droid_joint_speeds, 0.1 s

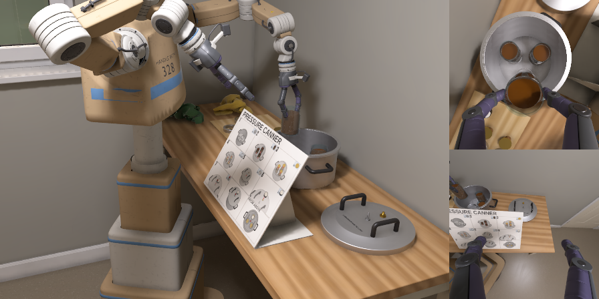R joints 18 108 24 141 -64 19 -142, 345 -339 466, 62 26 -74, 47 -88 8, 126, tips 0 -74 146, 0 74 147. L joints 104 25 -112 87 -66 8 -148, 476 206 232, 15 -9 -98, -52 -85 -1, 56, tips 0 37 146, 0 -36 147. Torso joints 646. Base. Camera 478 -1450 801, -13 91 -40, 99 15 1

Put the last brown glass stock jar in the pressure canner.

[-0.01, 0.00, 0.00, 0.00, 0.00, 0.00, 0.00, 0.00, 0.000, 0.000, 0.000, 0.000, 0.000, 0.000, -0.23, -0.05, -0.09, -0.14, 0.18, -0.14, -0.08, 0.68, 0.000, 0.000, 0.000, 0.000, 0.000, 0.000, 0.000, 0.000, 0.000, 0.00]
